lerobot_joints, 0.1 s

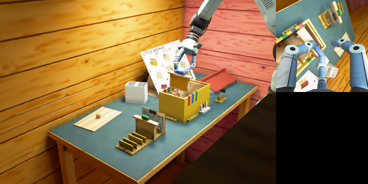R joints 27 25 114 50 56 -76, 444 -56 235, 19 59 -79, 94 12 31, 42, tips 0 -25 149, 29 17 147, -23 15 148. Torso joints 314. Base. Camera 98 1192 663, 38 -84 -39, -92 -40 -3
{"j1.pos": 26.8, "j2.pos": 25.5, "j3.pos": 113.7, "j4.pos": 50.0, "j5.pos": 56.3, "j6.pos": -75.6, "grip.pos": 29, "thumb_x.pos": 0.0, "thumb_y.pos": -25.2, "thumb_z.pos": 148.7, "index_x.pos": 29.2, "index_y.pos": 16.8, "index_z.pos": 146.5, "middle_x.pos": -23.4, "middle_y.pos": 14.7, "middle_z.pos": 148.1, "t1.pos": 313.6, "forward.pos": 0.0, "left.pos": 0.0, "turn_left.pos": 0.0}

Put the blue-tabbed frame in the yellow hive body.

{"j1.pos": 27.5, "j2.pos": 29.2, "j3.pos": 113.5, "j4.pos": 52.1, "j5.pos": 55.8, "j6.pos": -78.4, "grip.pos": 19, "thumb_x.pos": 0.0, "thumb_y.pos": -22.8, "thumb_z.pos": 148.1, "index_x.pos": 29.1, "index_y.pos": 16.8, "index_z.pos": 146.6, "middle_x.pos": -19.9, "middle_y.pos": 10.6, "middle_z.pos": 146.9, "t1.pos": 313.6, "forward.pos": 0.0, "left.pos": 0.0, "turn_left.pos": 0.0}
